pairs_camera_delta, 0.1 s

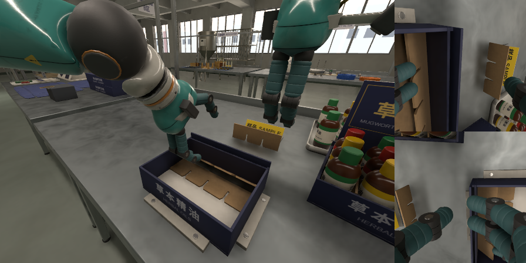R 137 -31 249, 11 81 57, -61 51 -60, 14, tips 0 -16 145, 12 15 147, -12 15 147. L 13 5 351, 44 41 80, 46 -87 19, 90, tips 0 55 146, 12 -52 147, -12 -52 147. Base. Head 6 27. Camera 251, 0 -89 -45

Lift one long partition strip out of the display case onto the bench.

R: position x=+0 y=+0 z=+1 rotation rx=-0.1 ry=+0.0 rz=+0.0 grip=+1 thumb thumb_x=+0 thumb_y=+0 thumb_z=+0 index index_x=+0 index_y=+1 index_z=+0 middle middle_x=+0 middle_y=+0 middle_z=+0 | L: position x=+3 y=-1 z=+4 rotation rx=+0.0 ry=+0.0 rz=+0.2 grip=-2 thumb thumb_x=+0 thumb_y=+0 thumb_z=+0 index index_x=+0 index_y=+3 index_z=+0 middle middle_x=+0 middle_y=+1 middle_z=+0 | base forward=+0 left=+0 turn_left=+0.0
